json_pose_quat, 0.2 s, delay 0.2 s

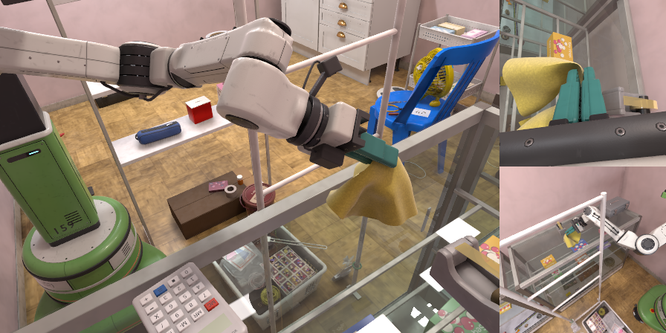R 805 568 1122, 41 74 -53, 73 8 67, 6. Camera 1073 216 1453, -70 34 -63, 50 86 -9
{"arm": {"position": [0.805, 0.568, 1.122], "rotation": [0.036, -0.477, -0.733, -0.483], "gripper": 0.006}}

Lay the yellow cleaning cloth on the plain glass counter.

{"arm": {"position": [0.850, 0.594, 1.065], "rotation": [0.035, -0.487, -0.742, -0.459], "gripper": 0.000}}
